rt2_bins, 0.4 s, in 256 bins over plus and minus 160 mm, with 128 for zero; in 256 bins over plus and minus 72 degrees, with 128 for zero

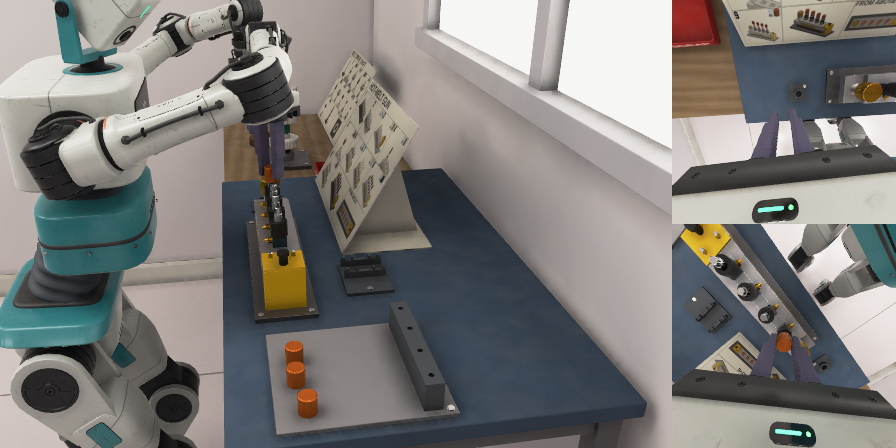R 374 33 162, 1 0 -100, -67 75 0, 27. L 353 284 180, 0 0 -100, 7 -100 0, 21. Base. Camera 294 -1216 627, 15 89 -43, 99 -17 -1

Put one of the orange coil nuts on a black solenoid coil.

0 128 128 121 128 128 128 253 128 128 128 128 128 128 214 128 128 128
